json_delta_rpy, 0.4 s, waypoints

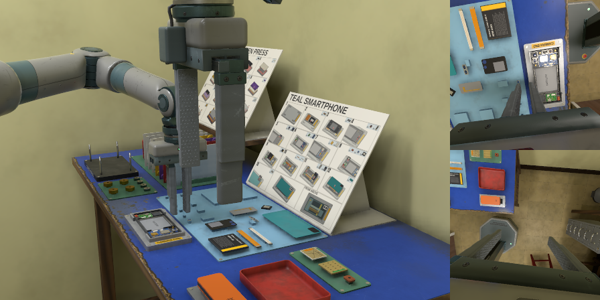R 389 -349 1118, 0 0 -100, 0 -100 0, 128. L 516 258 842, -1 0 -100, -100 -7 1, 21. Base. Camera 219 -871 1285, 33 91 -25, 94 -35 -2

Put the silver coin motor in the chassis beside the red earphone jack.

{"right": {"position": {"x": -0.1, "y": 0.0, "z": 0.3}, "rotation": {"roll": 0.1, "pitch": 0.0, "yaw": 0.0}}, "left": {"position": {"x": 18.8, "y": -9.8, "z": -10.1}, "rotation": {"roll": -0.1, "pitch": -0.5, "yaw": 0.0}}, "base": {"forward": 0.0, "left": -0.1, "turn_left": 0.0}}
